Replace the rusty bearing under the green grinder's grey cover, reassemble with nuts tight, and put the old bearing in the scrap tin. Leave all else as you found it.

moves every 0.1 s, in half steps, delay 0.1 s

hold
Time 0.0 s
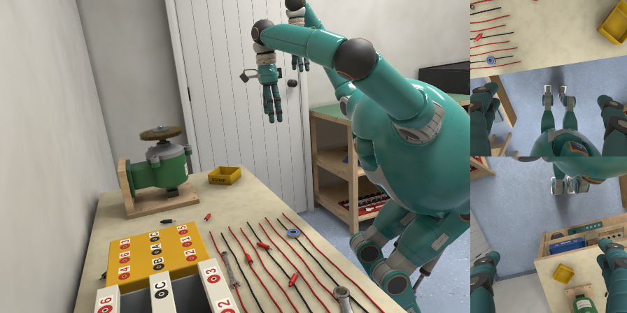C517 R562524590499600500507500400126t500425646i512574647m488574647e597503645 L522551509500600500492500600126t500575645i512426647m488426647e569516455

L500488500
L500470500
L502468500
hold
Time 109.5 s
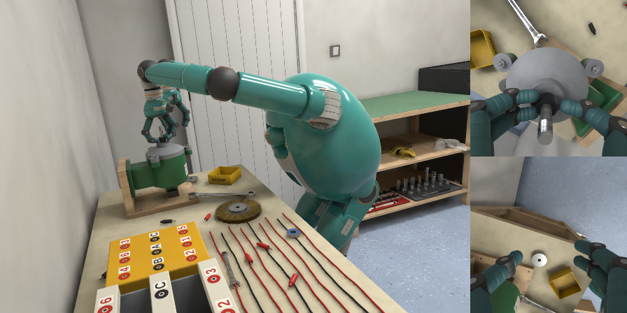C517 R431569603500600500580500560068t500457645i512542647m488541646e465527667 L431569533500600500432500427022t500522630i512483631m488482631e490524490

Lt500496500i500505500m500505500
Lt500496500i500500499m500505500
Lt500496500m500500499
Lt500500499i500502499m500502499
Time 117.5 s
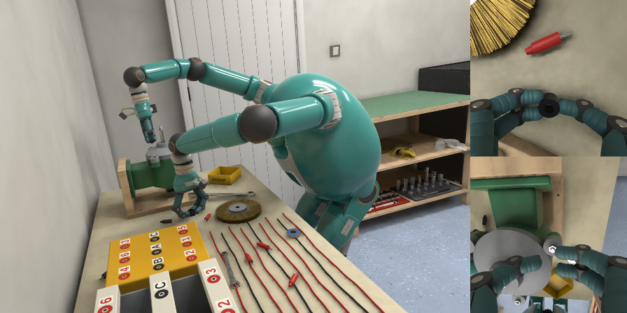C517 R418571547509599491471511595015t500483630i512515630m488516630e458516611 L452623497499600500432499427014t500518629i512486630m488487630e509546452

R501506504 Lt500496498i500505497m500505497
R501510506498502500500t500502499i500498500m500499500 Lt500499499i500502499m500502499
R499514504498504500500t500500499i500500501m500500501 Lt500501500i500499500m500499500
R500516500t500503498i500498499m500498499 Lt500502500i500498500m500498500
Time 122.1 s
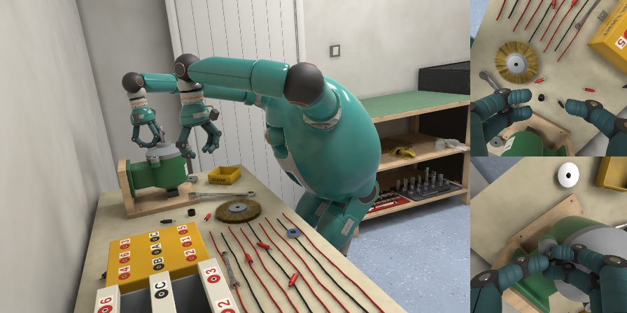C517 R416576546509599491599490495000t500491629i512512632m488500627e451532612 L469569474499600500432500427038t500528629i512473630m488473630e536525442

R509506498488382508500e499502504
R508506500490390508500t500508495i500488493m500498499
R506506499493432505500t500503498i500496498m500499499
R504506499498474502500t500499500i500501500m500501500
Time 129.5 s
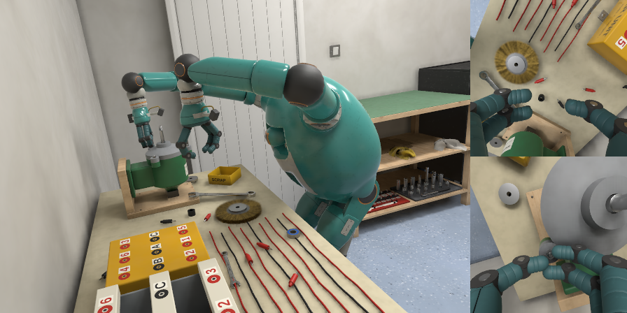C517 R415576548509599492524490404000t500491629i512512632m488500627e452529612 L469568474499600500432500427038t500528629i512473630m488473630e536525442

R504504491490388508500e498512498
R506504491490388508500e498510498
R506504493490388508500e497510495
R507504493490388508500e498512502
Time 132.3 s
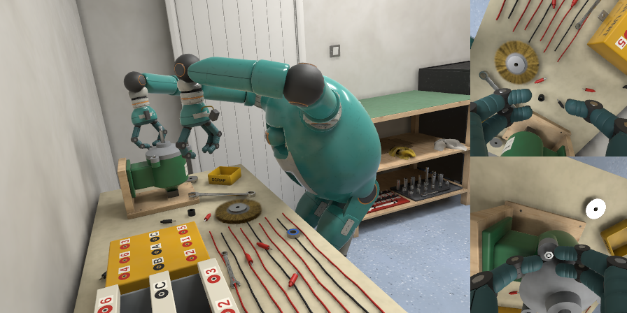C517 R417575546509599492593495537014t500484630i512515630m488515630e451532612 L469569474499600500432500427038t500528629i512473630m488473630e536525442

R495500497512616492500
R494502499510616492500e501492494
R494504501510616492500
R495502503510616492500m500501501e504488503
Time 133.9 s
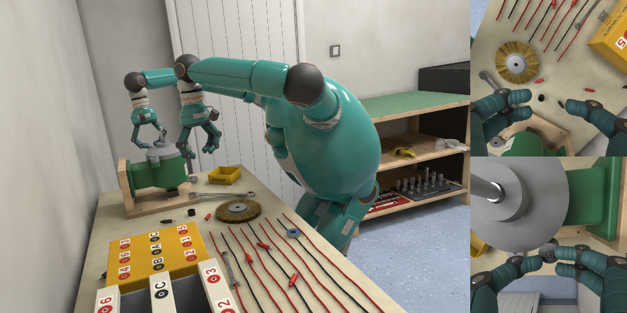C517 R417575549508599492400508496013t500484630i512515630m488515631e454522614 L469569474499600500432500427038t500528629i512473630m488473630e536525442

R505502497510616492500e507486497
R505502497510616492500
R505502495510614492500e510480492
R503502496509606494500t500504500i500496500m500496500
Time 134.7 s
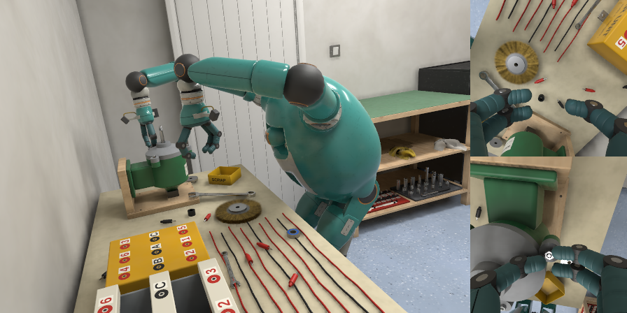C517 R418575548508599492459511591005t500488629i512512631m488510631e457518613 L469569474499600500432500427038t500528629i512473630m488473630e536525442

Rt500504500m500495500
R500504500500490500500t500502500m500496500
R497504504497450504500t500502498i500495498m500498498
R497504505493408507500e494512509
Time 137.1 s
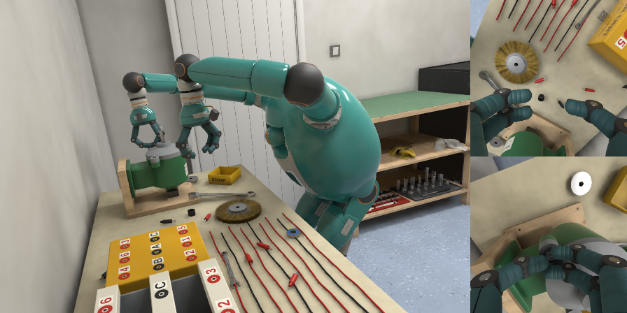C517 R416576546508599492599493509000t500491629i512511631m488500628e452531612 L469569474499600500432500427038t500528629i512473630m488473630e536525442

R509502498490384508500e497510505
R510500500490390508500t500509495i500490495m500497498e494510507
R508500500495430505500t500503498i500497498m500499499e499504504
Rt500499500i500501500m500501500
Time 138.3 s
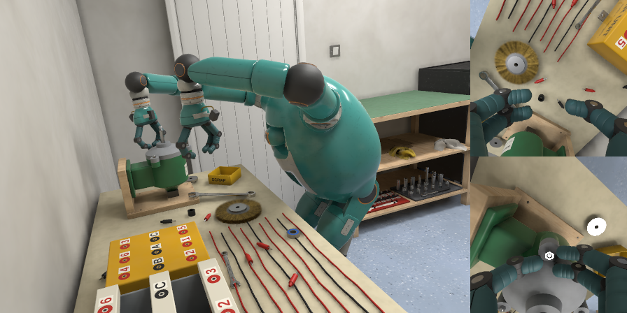C517 R418576546508599492559502581014t500484629i512517631m488513630e451533613 L469569474499600500432500427038t500528629i512473630m488473630e536525442

Ri500497500m500503501
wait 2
R498498498503544496500m500502502
R496496497507590493500
R495498497510608492500e504488491 Le500502500
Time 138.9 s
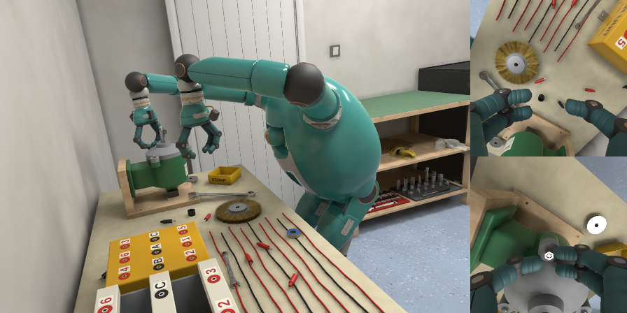C517 R418575546508599492576499565014t500484629i512514631m488517631e451533613 L469569474499600500432500427038t500528629i512473630m488473630e536525442

R495500495510608492500m500497500
R495502495510608492500m500497500
R495502497509610494500m500498500e503494496
R496504501509610494500m500499500
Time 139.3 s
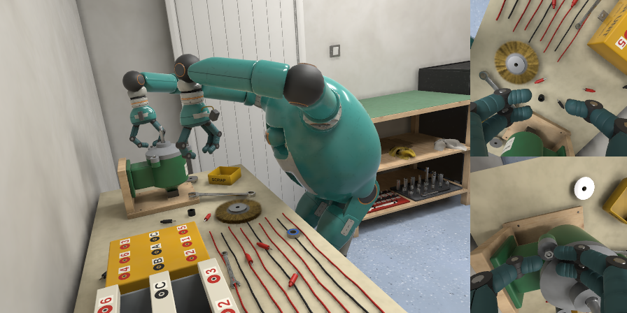C517 R416575546508599493599491491013t500484629i512514631m488515631e452531611 L469569474499600500432500427038t500528629i512473630m488473630e536525442

R495502503509608494500e504492503
R495502505509610494500
R497500504507610493500e502486502
R499500506508608491500
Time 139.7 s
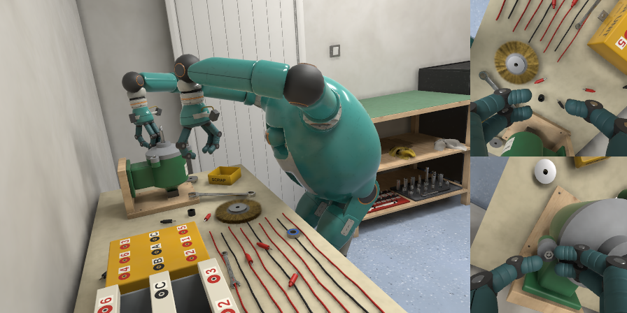C517 R416575547508599493560490421013t500484629i512514631m488514631e452529612 L469569474500600500432500427038t500528629i512473630m488473630e536525442

R499498506508608491500
R499500506510608492500
R501500504509610494500e502486502
R503500505509610494500
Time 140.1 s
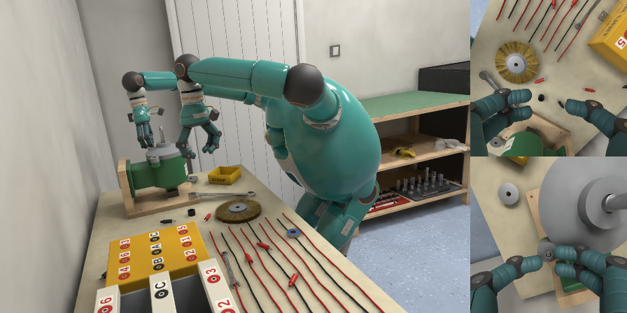C517 R415575548508599492493493400013t500484629i512514631m488514631e453528612 L469569474499600500432500427038t500528629i512473630m488473630e536525442

R503500505509608494500e505486507
R505502505508608491500
R504498503507610493500e505484507
R505500503509608494500
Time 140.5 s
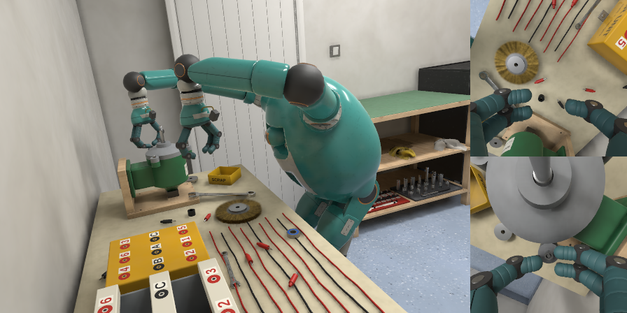C517 R416575549508599492417502445013t500484629i512514631m488514631e454524614 L469569474500600500432500427038t500528629i512473630m488473630e536525442

R506500501510608492500e506484499
R506500499508608491500
R505500497507608493500
R505500497509610494500e509482498
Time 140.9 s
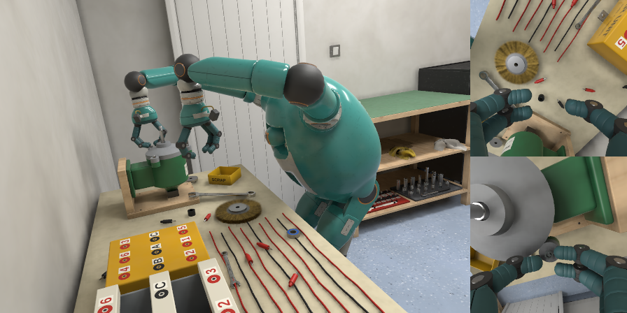C517 R417575549508599492403510523013t500484629i512514631m488514631e455521614 L469569474499600500432500427038t500528629i512473630m488473630e536525442

R505500497509610494500
R503502496509608494500
R501504496507600493500t500504500i500496500m500495500e508486491
R501504496505564497500t500504501i500495500
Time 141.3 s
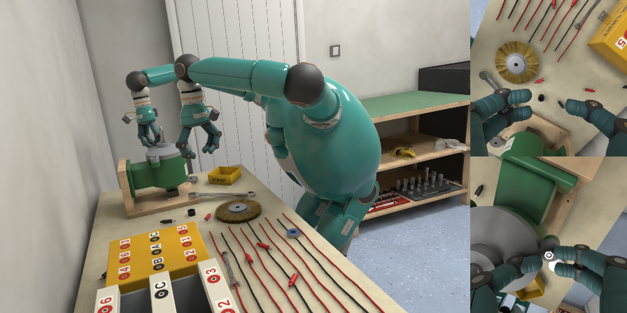C517 R418575548508599493451510586012t500485629i512514631m488514631e457518613 L469569474499600500432500427038t500528629i512473630m488473630e536525442

R500502498502524498500t500504501i500495500m500495500
Rt500504501i500495500m500494500
Rt500504500i500500499m500495500
Rt500499499i500499499m500498499
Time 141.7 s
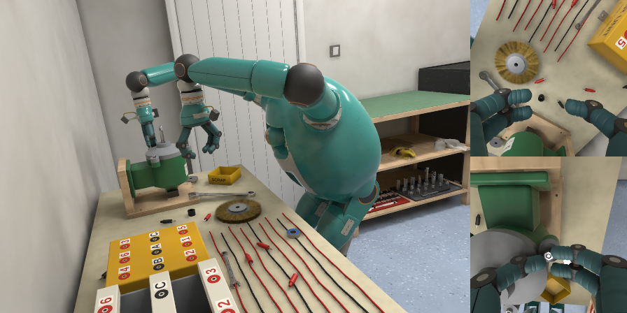C517 R418575548508599492469510594004t500489630i512510631m488509631e457517613 L469569474499600500432500427038t500528629i512473630m488473630e536525442

Rt500502498i500496498m500499498
hold
R500502500500492502500t500503499i500495498m500499499
R500502502497454504500
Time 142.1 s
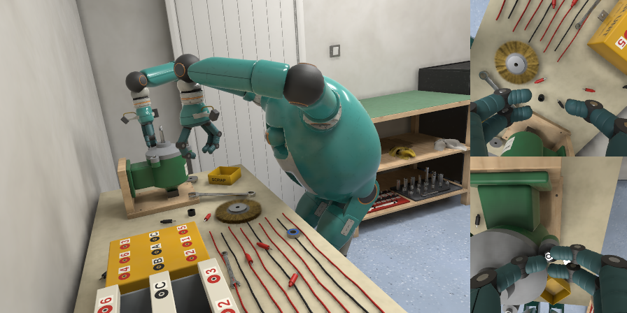C517 R418576548508599493468509594001t500489629i512510631m488506629e457517612 L469569474499600500432500427038t500528629i512473630m488473630e536525442

R499502504493414505500
R497502505493394507500e494512509
R497502504493390507500
R495502503493390507500
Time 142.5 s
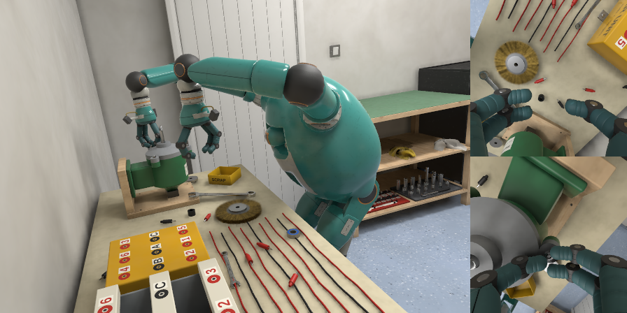C517 R418576548507599493413510548001t500490629i512510631m488505629e455520614 L469569474499600500432500427038t500528629i512473630m488473630e536525442

R495502503491392506500
R496502501491390506500e496512501
R494502501493390507500t500503498i500494497m500498499
R494502499492390509500
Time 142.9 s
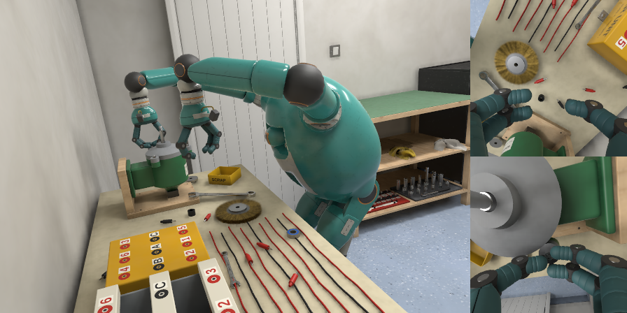C517 R417576549508599493405505468001t500490629i512510631m488505629e454524614 L469569474500600500432500427038t500528629i512473630m488473630e536525442

R494502499490392508500t500504498i500493497e494514499
R495502497491392506500
R495502495493390507500t500505497i500492496m500498499
R495502495493390507500e498510489
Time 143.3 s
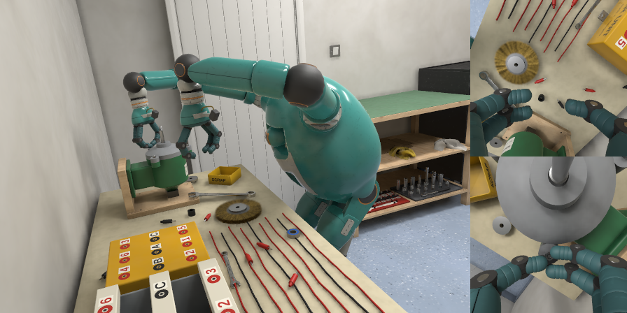C517 R416576548508599493449498414000t500490629i512510631m488503628e453526613 L469569474499600500432500427038t500528629i512473630m488473630e536525442

R497502493490390508500t500506497i500491495m500498499
R497502493490392508500
R499502494491392506500t500507496m500498499e498506491
R500502492493390507500t500508496i500490494m500498499
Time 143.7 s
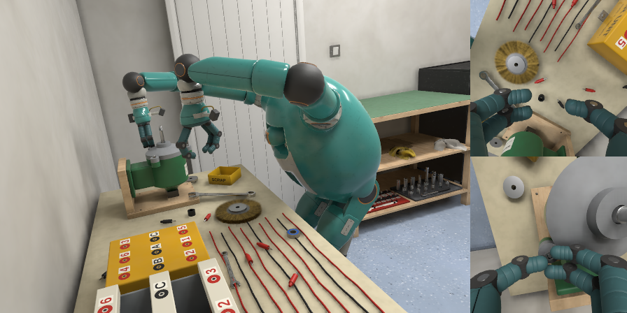C517 R415576547508599493528491404000t500490629i512510632m488502628e452529612 L469569474499600500432500427038t500528629i512473630m488473630e536525442

R502502492492390509500
R504502493490392508500t500509495i500489493m500498499
R504502493493390507500e500508498
R506502493493390507500t500509495i500487493m500497499e502500498
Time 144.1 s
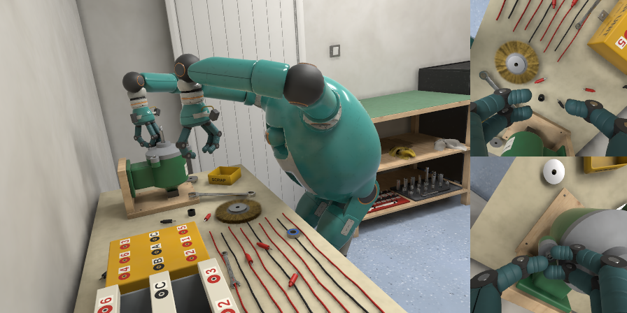C517 R416576547508599493589490455000t500491629i512510631m488501627e452531612 L469569474499600500432500427038t500528629i512473630m488473630e536525442

R507500495491390506500
R507500495491390506500t500510494i500486492m500496498
R507502497492392509500
R508502500490392508500t500512493i500485491m500496497e495504505
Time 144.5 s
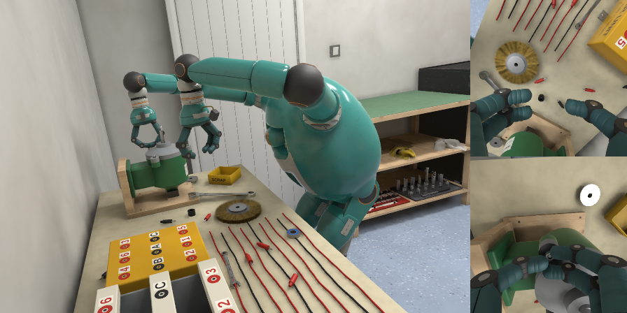C517 R417575546507600493590497544000t500491629i512509631m488500627e451533612 L469569474499600500432500427038t500528629i512473630m488473630e536525442

R508500500493398505500t500509495i500489494m500497498
R506502499495434503500t500503498i500497498m500499499
Rt500499500i500501500m500501500
Rt500498500i500503500m500502500
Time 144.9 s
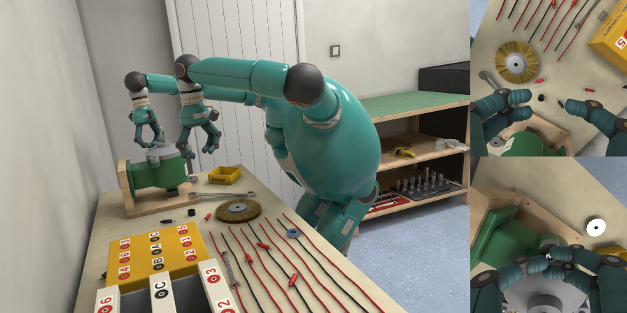C517 R417575547507599493558502581000t500490629i512510631m488500628e451533613 L469569474500600500432500427038t500528629i512473630m488473630e536525442

Rt500496500i500504500m500504500
Rt500495500i500505500m500505500
R500500498500500500500t500494500i500506500m500511502
Rt500497500i500505500m500510502
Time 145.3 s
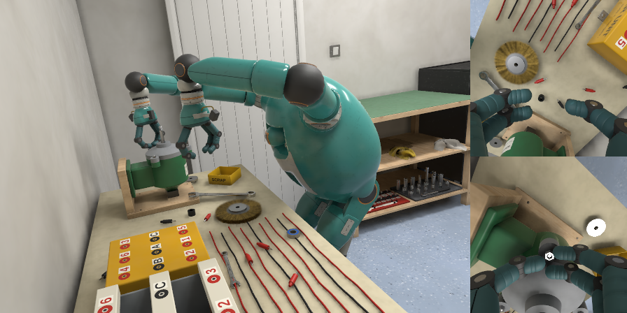C517 R418576546507599493558502581006t500486629i512514631m488504627e451533613 L469569474499600500432500427038t500528629i512473630m488473630e536525442

Ri500501500m500508502
Ri500498500
Rm500503501
hold
hold
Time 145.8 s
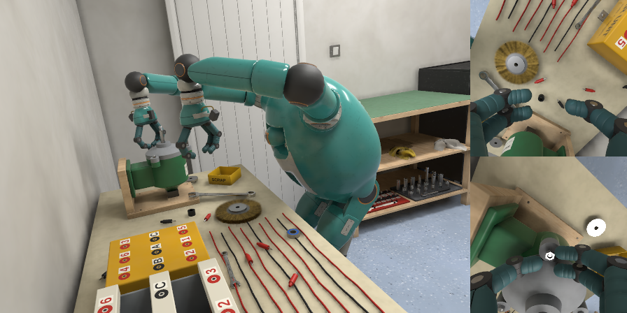C517 R418576546507599493558502582013t500484629i512515631m488514630e451533613 L469569474499600500432500427038t500528629i512473630m488473630e536525442

R498496500503546496500
R496494497507592493500
R496494497509608494500e506488493
R494498499509610494500
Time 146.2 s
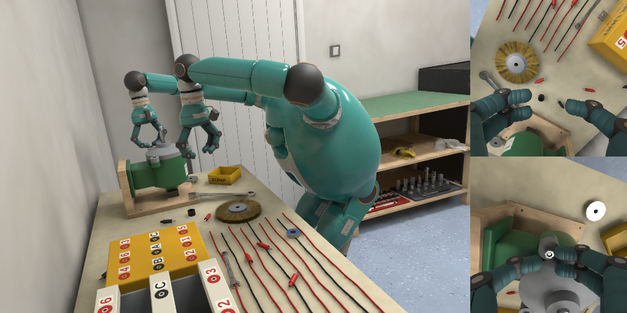C517 R417575546507599493591496540013t500484629i512514631m488514630e452532611 L469569474499600500432500427038t500528629i512473630m488473630e536525442

R494498501507612493500e505488497 Le502498500
R496502501508610491500
R493498503508610491500
R495498503509610494500e502492498
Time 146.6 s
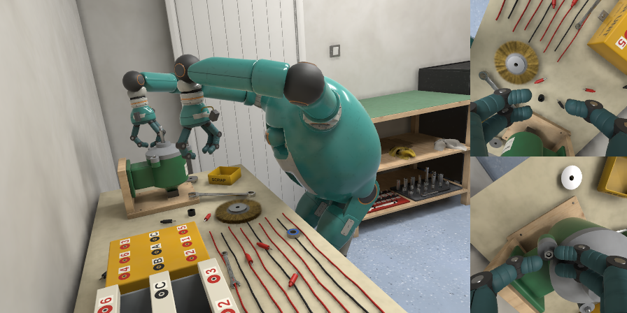C517 R416574546508599492591490460013t500484629i512514631m488514630e452531611 L469569474499600500432500427038t500528629i512473630m488473630e536524442

R497502504509610494500
R497502504507610493500e503486505
R497502505508612491500
R498500508510612492500
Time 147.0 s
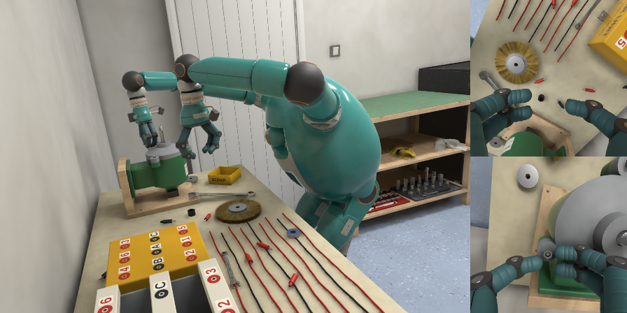C517 R415575547508599493541490409013t500484629i512514631m488514630e453529611 L469569474500600500432500427038t500528629i512473630m488473630e536525442

R501500506510610492500
R501502504508610491500e503488507
R501500504507610493500
R503500505509610494500
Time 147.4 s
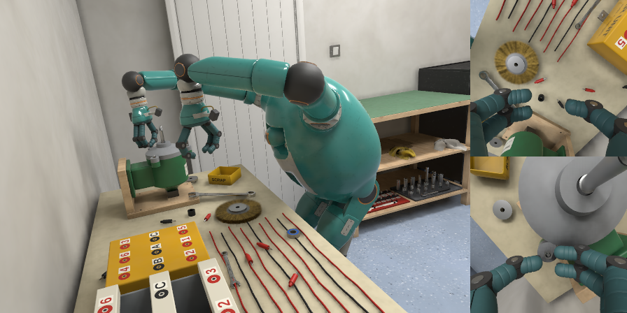C517 R415575548508599492460496408013t500484629i512514631m488514630e453527612 L469568474499600500432500427038t500528629i512473630m488473630e536524442

R505502503510610492500e507486507
R505500503508610491500
R505498503507610493500
R506498501510612492500e507484504
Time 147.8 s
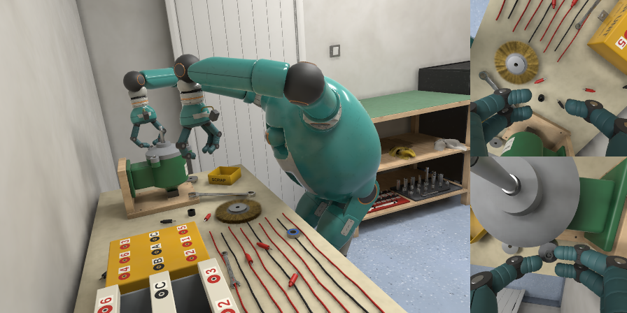C517 R417575549508599492403506477013t500484629i512514631m488514630e454524614 L469569474499600500432500427038t500528629i512473630m488473630e536524442

R504500499510612492500
R505500497510610492500
R505500497510610492500e509482496
R505500497509610494500
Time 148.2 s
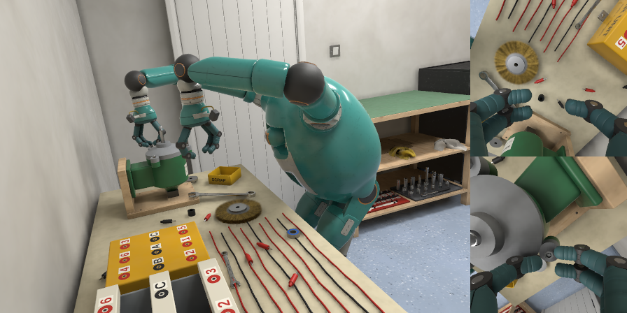C517 R418575549509599493418511556013t500484629i512514631m488514630e455520614 L469569474499600500432500427038t500528629i512473630m488473630e536524442

R503502495507610493500
R503506495508612491500e507488495
R501506494510610492500
R499504496509602494500t500504500i500496500m500496500
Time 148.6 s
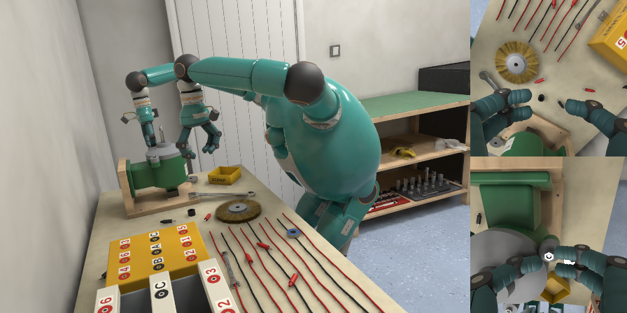C517 R418576547508599492487509599013t500484629i512514631m488514630e457517612 L469569474499600500432500427038t500528629i512473630m488473630e536524442

R498504498505564497500t500505500i500495500
R500502498502524498500i500495500m500495500
Rt500504500i500495500m500495500
Rt500498500i500501500m500495500
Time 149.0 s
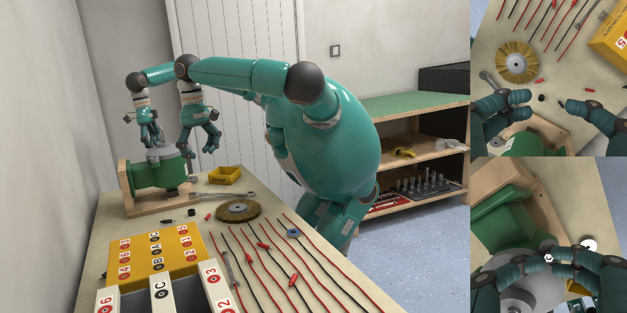C517 R418576547508599492517506598004t500489629i512510630m488510630e457517611 L469569474499600500432500427038t500528629i512473630m488473630e536524442

Ri500501500m500495500
Rt500499500i500499500m500501500
R500500500t500503499i500497499m500500499
Rt500505498i500496499m500499499
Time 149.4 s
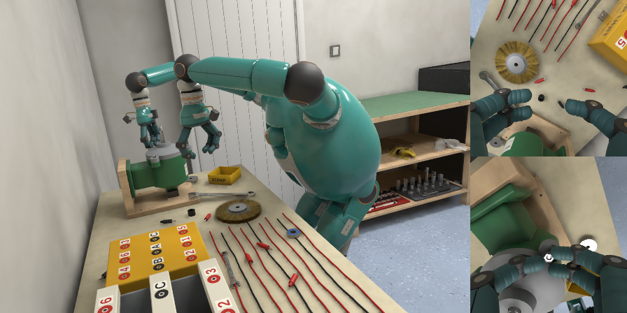C517 R418576547508599492516506598005t500487629i512510630m488507630e457517611 L469569474499600500432500427038t500528629i512473630m488473630e536524442

Rt500506497i500495498m500497498
R500500500498492500500t500504498
R500500502495452503500i500495498e499500504
R501500504493412507500t500503499
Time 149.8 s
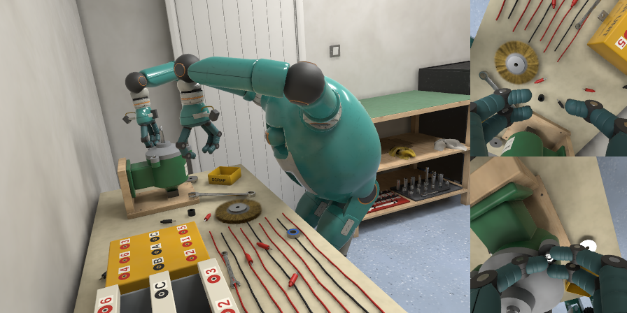C517 R418576547508599492501508600000t500490628i512510630m488505628e457517612 L469569474499600500432500427038t500528629i512473630m488473630e536524442

R499502506490392508500m500499500
R499502506491396506500
R499502504495434505500t500504498i500494497e496506501
R500502502500476502500
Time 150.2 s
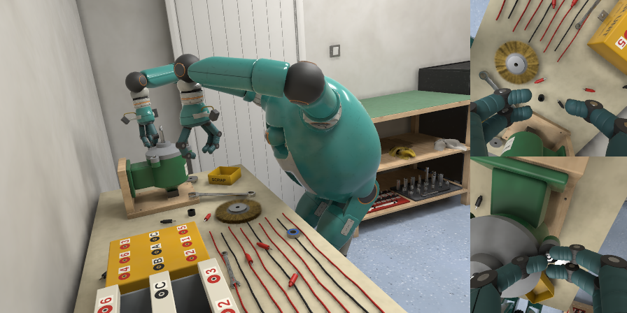C517 R418576548508599491438512578000t500490629i512509630m488504628e456519614 L469569474500600500432500427038t500528629i512473630m488473630e536524442

hold
hold
R498502502497454504500
R497504504493406507500
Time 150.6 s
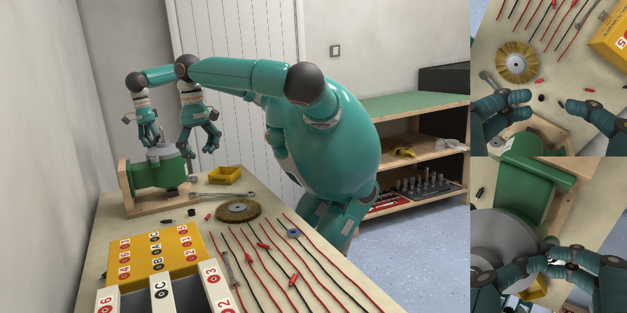C517 R418576548508599492427512567000t500490629i512509630m488504628e455520614 L469569474499600500432500427038t500528629i512473630m488473630e536524442

R495502505490388508500i500495498e494512507
R495502503490388508500m500499500
R494502501490388508500i500494497
R494502501490388508500
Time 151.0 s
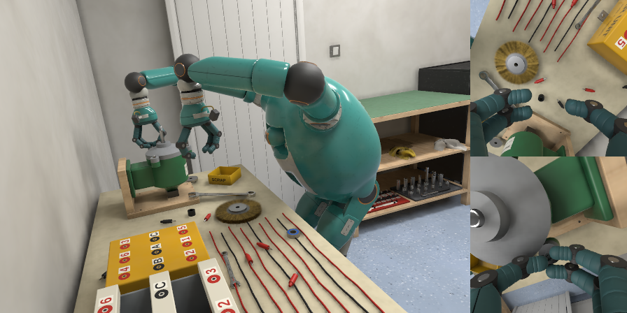C517 R417576549509599492400509501000t500491629i512509631m488504628e454522614 L469569474499600500432500427038t500528629i512473630m488473630e536524442

R494502501490388508500e496512499
R494502499490388508500
R495502497492388509500
R495502497490388508500e497510493
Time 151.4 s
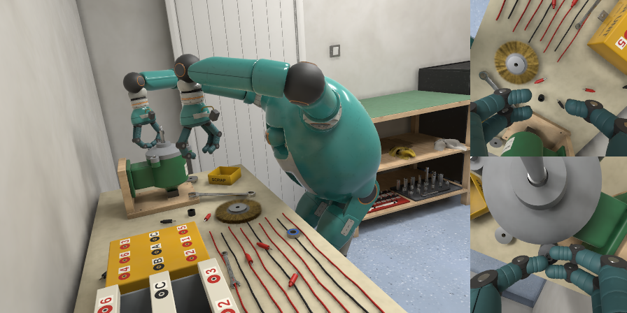C517 R416576548508599492433500426000t500491628i512509631m488503628e453526614 L469569474499600500432500427038t500528629i512473630m488473630e536524442

R495502495490386508500
R497502495490388508500
R497502495490388508500
R499502494490388508500e499504494
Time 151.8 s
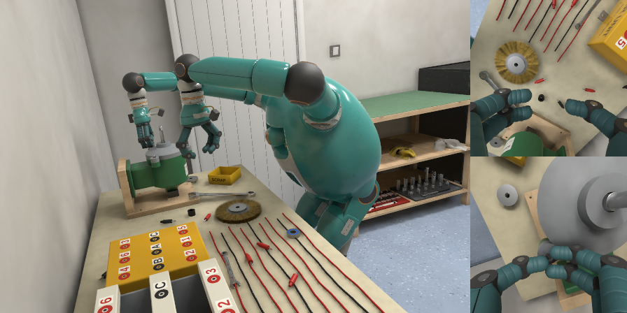C517 R415576548508599492511491401000t500491628i512509631m488503628e452529613 L469569474499600500432500427038t500528629i512473630m488473630e536524442

R501502494490386508500t500503499
R501502494492386509500t500501500i500495498m500501501
R503502496492388509500
R505502497492396509500i500496498e498508502
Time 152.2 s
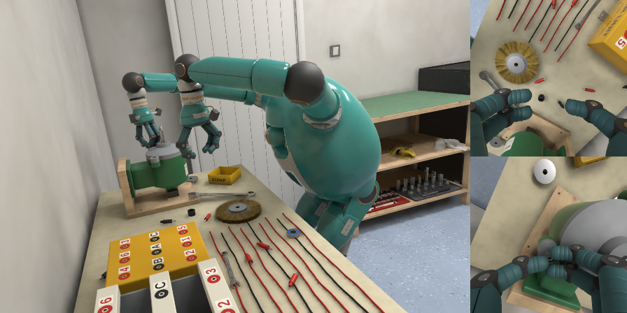C517 R416576546508599493582489443000t500491629i512509631m488503629e452530611 L469569474499600500432500427038t500528629i512473630m488473630e536524442

R502502498495434505500t500501500i500499500
R500502498498476502500t500499500i500501500m500501500
Rt500498500i500502500m500502500
Rt500496500i500503500m500504500
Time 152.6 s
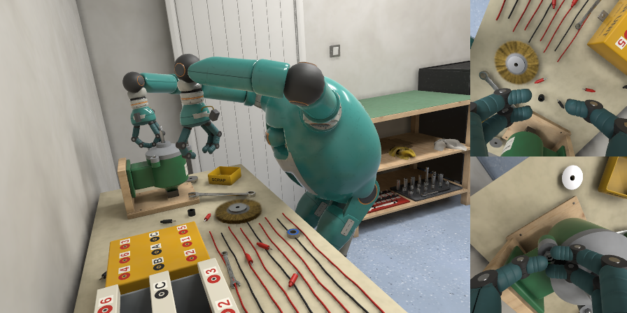C517 R416576546508599492598491480000t500490629i512511631m488504628e452532611 L469569474499600500432500427038t500528629i512473630m488473630e536525442

Rt500495500i500504500m500505500
R500502500t500494500i500506499m500512501
Rm500514502
Ri500502500m500515503
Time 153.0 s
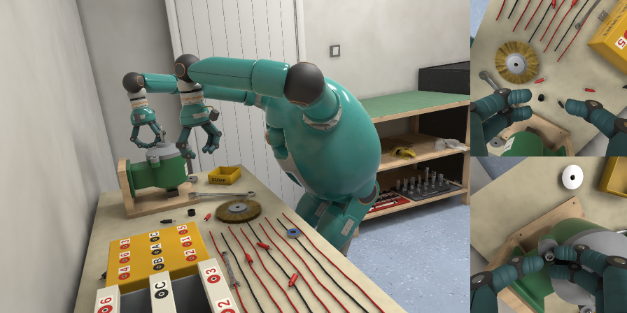C517 R416576546508599492598491480011t500484629i512515630m488509628e452532612 L469569474499600500432500427038t500528629i512473630m488473630e536525442

Rm500512503
R500502498500506500500t500500501
R500502500504538499500m500507504
R500502500509572498500e504488499
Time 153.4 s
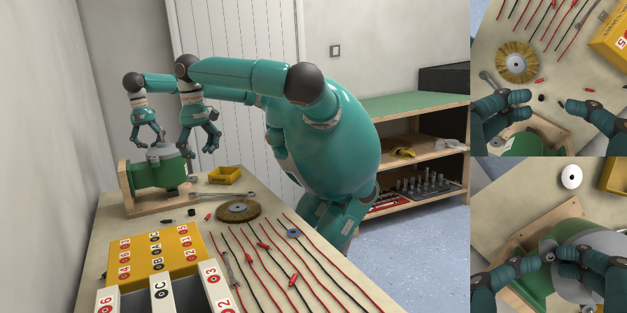C517 R416576547508599492594490469018t500483629i512516631m488519629e452532612 L469569474499600500432500427038t500528629i512473630m488473630e536525442

R498502500511588498500m500504504
R496504499510592500500m500503504
R498504502510594500500m500501503
R497502504510594500500m500499502e505484495
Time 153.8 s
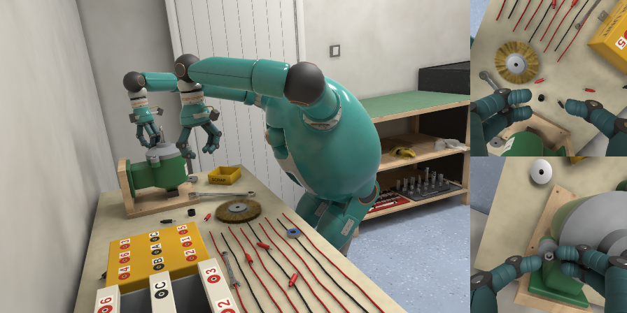C517 R415575547505600494562492422019t500483630i512516630m488522632e452530611 L469569474499600500432500427038t500528629i512473630m488473630e536525442

R499504504508594502500m500496499
R502504502508594502500m500495498
R501504504506592501500m500495497
R499502504505592503500i500501501m500497498e504488503
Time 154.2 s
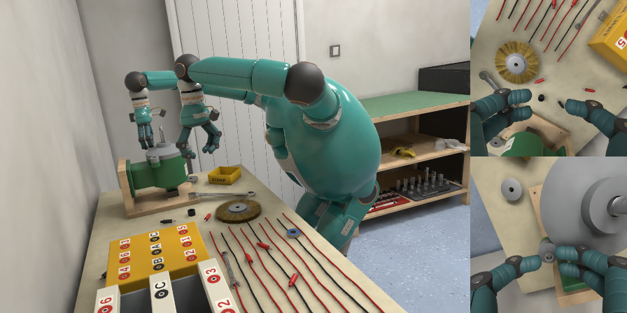C517 R415576548503600497497497400017t500483630i512515630m488518632e453527612 L469569474499600500432500427038t500528629i512473630m488473630e536525442

R499500504505592503500
R502500502505586503500
R502502502504554501500
hold
